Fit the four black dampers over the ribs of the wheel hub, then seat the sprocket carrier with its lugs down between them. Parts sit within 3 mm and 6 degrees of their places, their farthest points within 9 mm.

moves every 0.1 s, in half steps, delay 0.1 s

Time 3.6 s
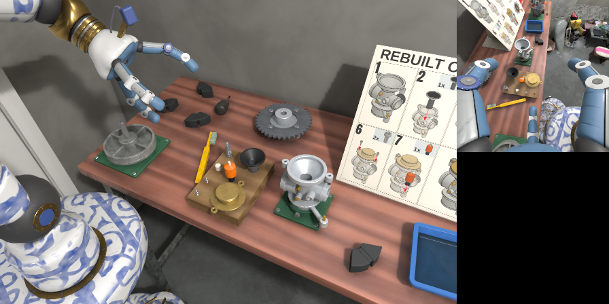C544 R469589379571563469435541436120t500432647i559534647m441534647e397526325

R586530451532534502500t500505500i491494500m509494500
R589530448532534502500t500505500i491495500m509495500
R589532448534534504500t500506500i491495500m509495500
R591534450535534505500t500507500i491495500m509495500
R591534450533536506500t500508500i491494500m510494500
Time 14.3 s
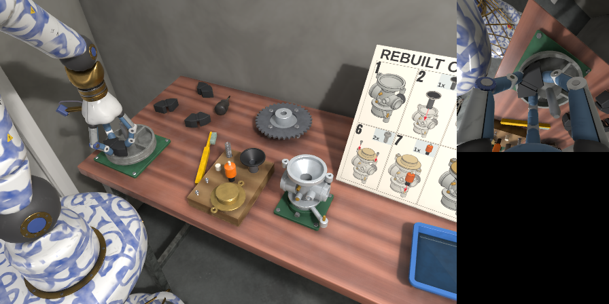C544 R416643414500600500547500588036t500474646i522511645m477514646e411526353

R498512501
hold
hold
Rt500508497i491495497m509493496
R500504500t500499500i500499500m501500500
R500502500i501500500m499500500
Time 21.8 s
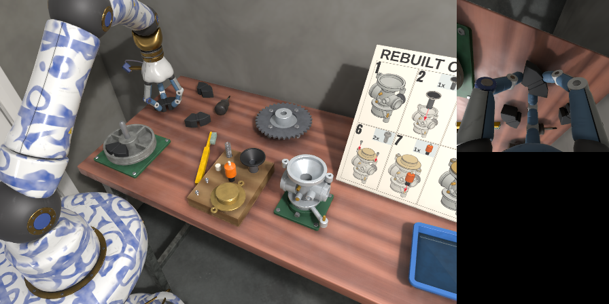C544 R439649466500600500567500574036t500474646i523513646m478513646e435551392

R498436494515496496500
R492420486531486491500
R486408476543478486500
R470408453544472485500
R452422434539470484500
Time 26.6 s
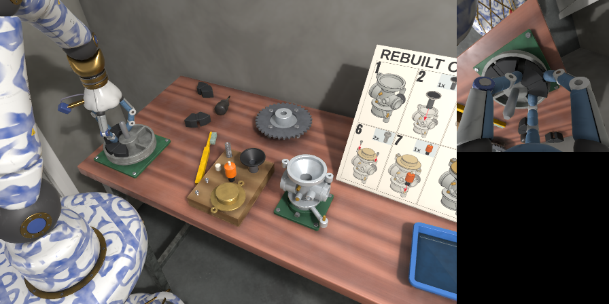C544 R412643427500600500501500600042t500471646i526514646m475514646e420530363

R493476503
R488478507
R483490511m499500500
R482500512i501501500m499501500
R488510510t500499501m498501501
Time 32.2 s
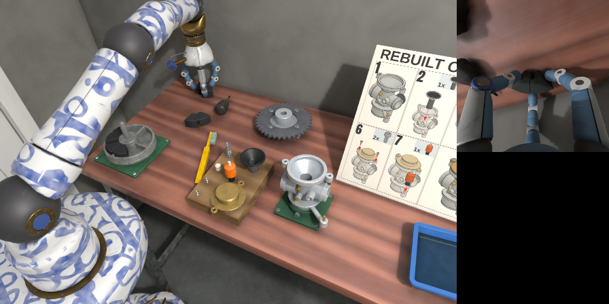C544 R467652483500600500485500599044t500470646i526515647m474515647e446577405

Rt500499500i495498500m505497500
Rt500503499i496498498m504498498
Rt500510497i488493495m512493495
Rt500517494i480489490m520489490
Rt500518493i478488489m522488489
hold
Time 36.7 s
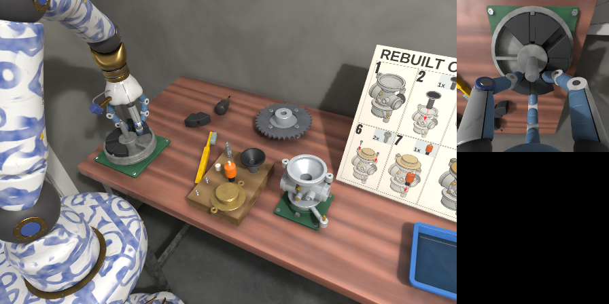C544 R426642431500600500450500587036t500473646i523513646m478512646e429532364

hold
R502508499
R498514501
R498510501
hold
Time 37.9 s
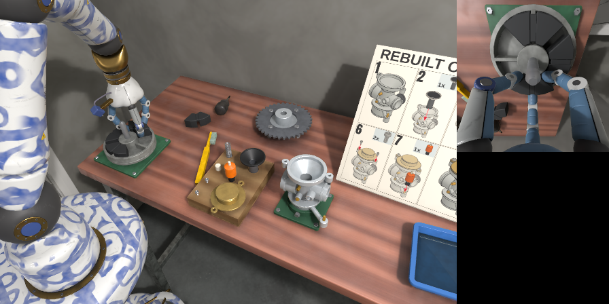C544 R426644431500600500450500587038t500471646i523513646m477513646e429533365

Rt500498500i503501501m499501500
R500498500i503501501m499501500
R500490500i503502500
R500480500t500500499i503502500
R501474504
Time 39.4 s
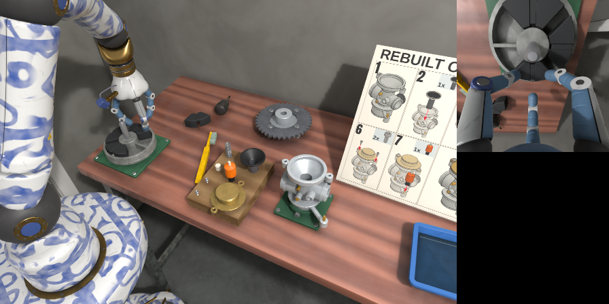C544 R428642435500600500450500587047t500468646i527516646m473516647e433535368

R502526499i501500501
hold
R501524502t500499501m501499500
Rt500503500i497497500m505497498
Rt500506499i493495499m509494497
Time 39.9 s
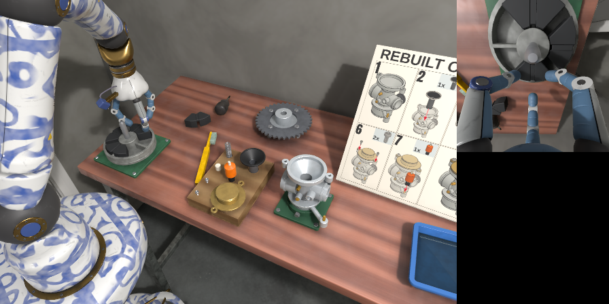C544 R428642435500600499450501587046t500468646i527516645m474515646e433535368

hold
R501512502
R503500503i495497500m502499500
R515484506507502499500t500502500i500500501m498502501
R530470509512504498500t500495501i506504502m492505502
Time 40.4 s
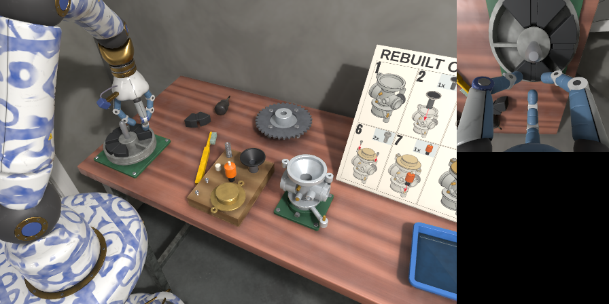C544 R429642436500600500450501587032t500473645i521512644m481510644e433535368

R554472516521512494500t500491501i510506502m488507502
R578486524529518492500m490506502
R596494530525524493500t500496501
R602498534512528496500
R590504532493526503500
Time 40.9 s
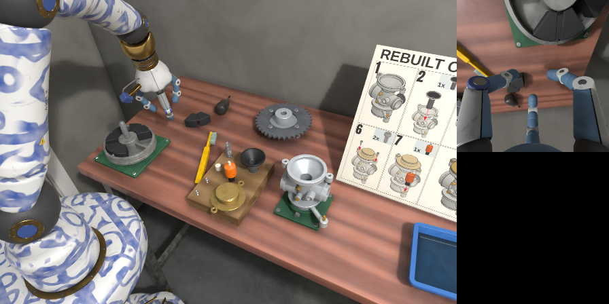C544 R451637443507598517467486593055t500464646i530518646m470518647e435534363

R568506524480524511500
R544506516478518510500
R523508510481510508500
R509510505488504504500
R505514503497502503500
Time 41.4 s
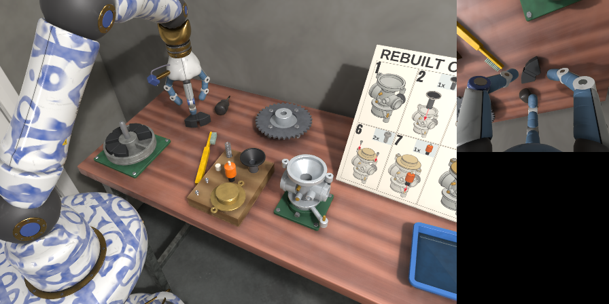C544 R463639447500600500481500598055t500464647i531518646m469518647e445544374

R503510500
R502506499
hold
hold
hold
R501510502
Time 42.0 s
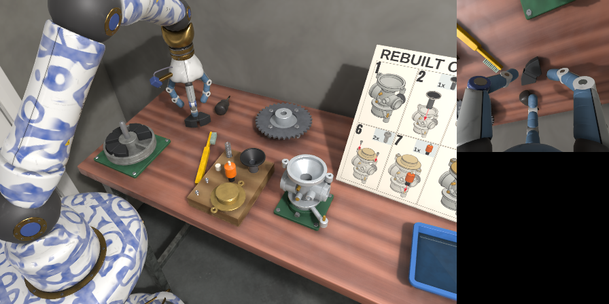C544 R463641447500600500481500598055t500464647i531518646m469518647e446545374

R504520502
R505530503
R504536502
R501534502
R500526500t500503500i498499500m502498500
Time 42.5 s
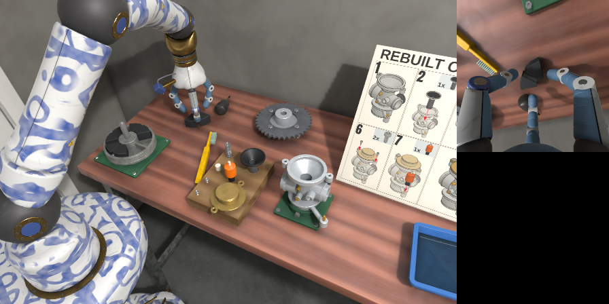C544 R464648447500600500481500598055t500464647i531518646m469518647e448548377

R500518500t500508500i493496500m507496500
R500512500t500512500i490494500m510494500
Rt500508500i493496500m507496500
Rt500504498i495497498m506497498
Rt500510495i488493494m513492493
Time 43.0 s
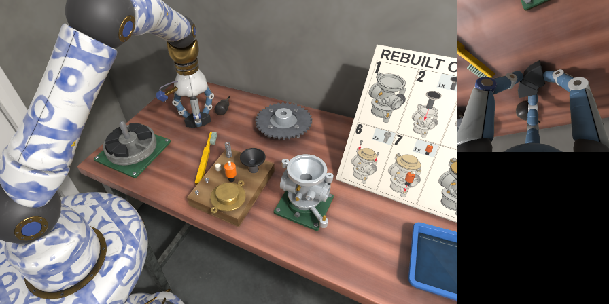C544 R464652447500600500481500598040t500472647i524514647m476514647e449549378

Rt500516493i480488490m521488489
Rt500516493
hold
R500498500m518489491
R500490500t500515494
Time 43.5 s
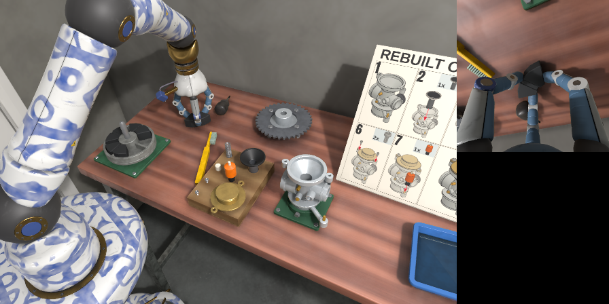C544 R464652447500600500481500598036t500474645i523513646m478513646e449549378

R500478500
R499458498503500497500
R497442497508498494500
R494428492523490487500e461446439
R487418484535480480500e440430412
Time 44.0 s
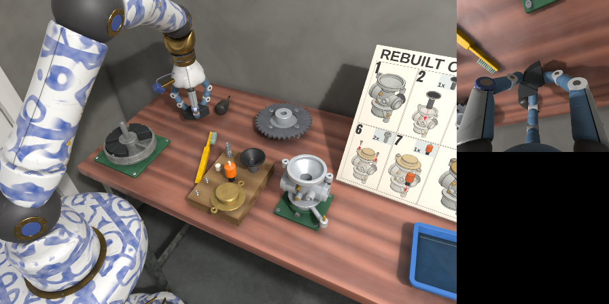C544 R464643447502600503480497598036t500474646i523513645m478513646e446544374

R475404472538472474500
R457402460534468475500
R439422444526468479500
R429452431516470482500e306472438
R421480425506468488500e323498450
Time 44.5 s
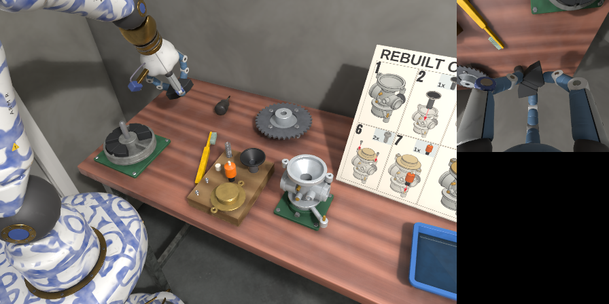C544 R455619439518591537453475585036t500474646i523513645m478513646e415526348

R414500423497466493500e372512444
R420530426484466500500e434510456
R427556435473464504500e483502483
R449568456462464507500m518488491
R471566474458466508500
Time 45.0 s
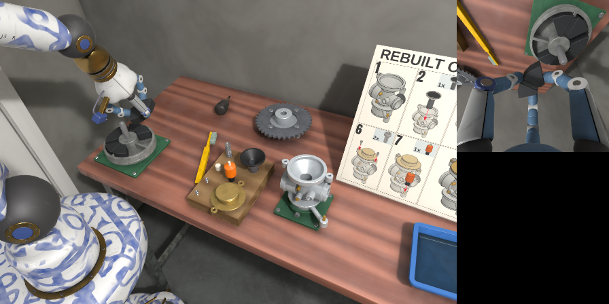C544 R432625418512594532425487565036t500474646i523513645m478513646e388526339

R488552489461472509500
R496532498466480509500
R500522503475488507500
R504518505481494505500
R501516504490496503500
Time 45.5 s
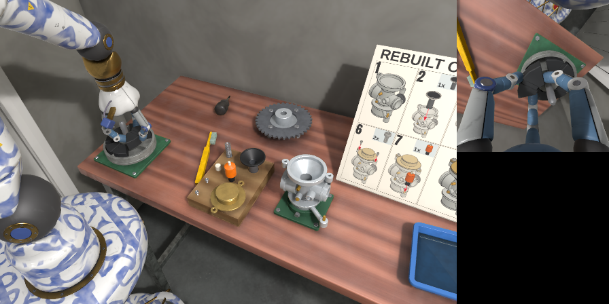C544 R429636415501600505415499552036t500474646i522513645m477513646e410525348

R501514504496498501500
R500508503i482488491m518488491
R501504502
hold
hold
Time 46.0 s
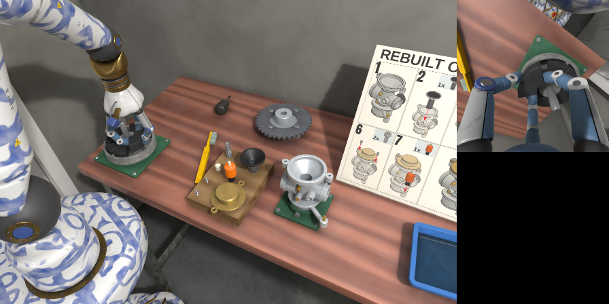C544 R430639416500600500414500550036t500474646i522513645m477513646e419527352

hold
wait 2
R494504502500498500500
R491510508
R493512508500498500500
R499510506
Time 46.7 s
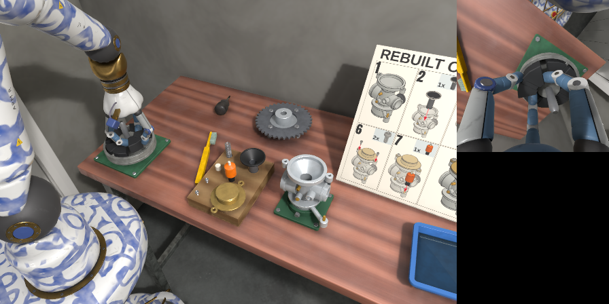C544 R429641417500600500413500550036t500474646i522513645m477513646e421528354

R503506503
R503504503
R502502506
R503500507
R505500506
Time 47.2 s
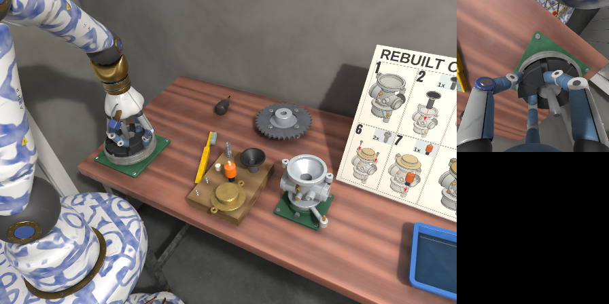C544 R429642418500600500413500549036t500474646i523513645m478513646e422528355

R503502503
R500508500i482487490m517488491
R499512498
R499510498
hold
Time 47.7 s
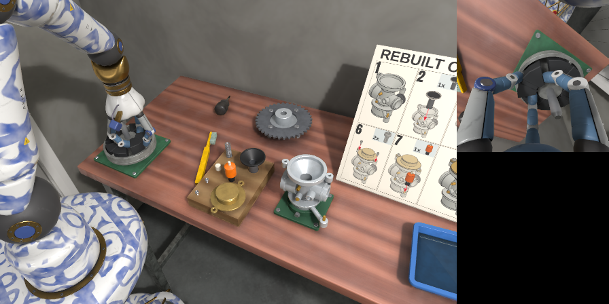C544 R429643418500600500413500549036t500473646i522513645m478512645e423529356

Ri483488491
hold
Rt500512496i487491494m513492494
R502504499t500504499i496497499m505497499
Rt500499500i501500500m499500500
R500502500t500499500i501500500m499501500
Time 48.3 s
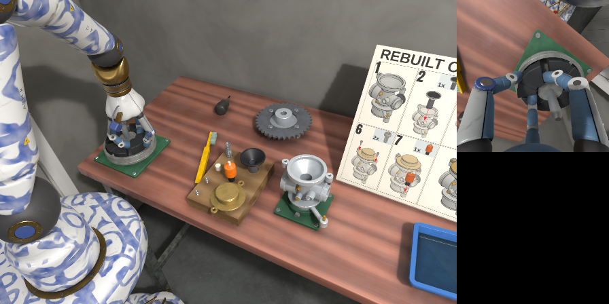C544 R429643418500600500413500549038t500472646i523513645m477512646e423529356

Rt500498500i501501500m498501500
R500500500i501501500m498501500
R500496500
R500490500t500500499i501501500
R500482500m498501500
R505476496i501500500
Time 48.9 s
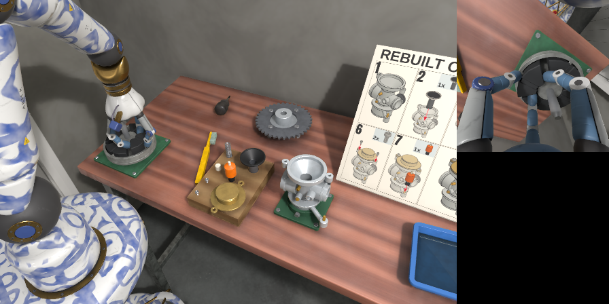C544 R429642418500600500413500549042t500470646i525514645m475513645e422528354

R511476494
R518486491t500499501i501501501m499501501
R521498488i502501501
R517508492t500498501m499502501
R507514497i502501501m499501501
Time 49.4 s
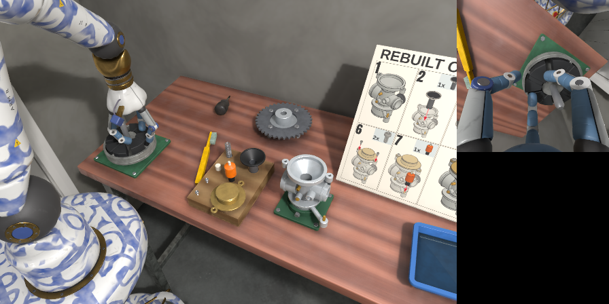C544 R433639416500600500413500549045t500469646i526515646m473515646e420527352

R503516497
R500520497m498501501
R499524498i501501501
R500524500
R502522499i501500501
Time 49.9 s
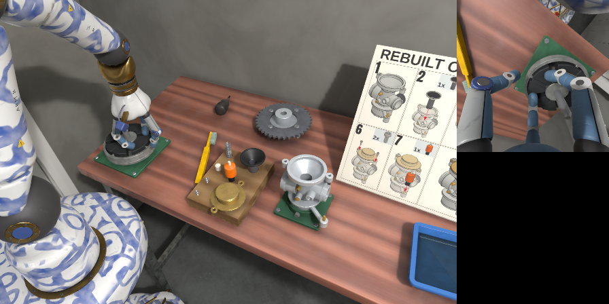C544 R433642415500600500413499549046t500468646i527516646m474516646e422528354

R502524496m497501502
R502524496i501501502
hold
Rm496501503
Ri501501503m496502504
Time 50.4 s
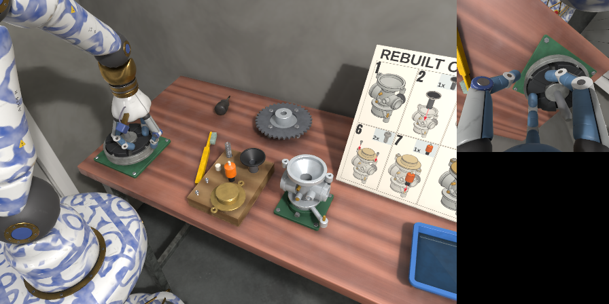C544 R433643416499600501413499549046t500468646i527516645m474515645e423528354

R502522496
R502512496m495502504
R503500497t500496500i505503503m492504504
R507478499502500496500i506504503m491504504
R517452502508500494500i507503502m490504503
R543440506520502489500i502500499m498501499
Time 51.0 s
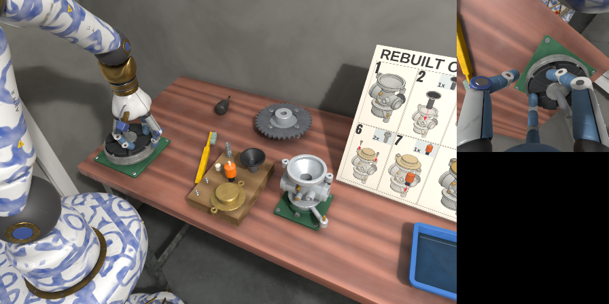C544 R435639416501600503413499549057t500465646i531519648m467519649e416526350

R573444513533504484500i499499498m503499498
R596458517534504478500
R609472520531504475500
R616486522527504473500m501499499
R616494522523506474500
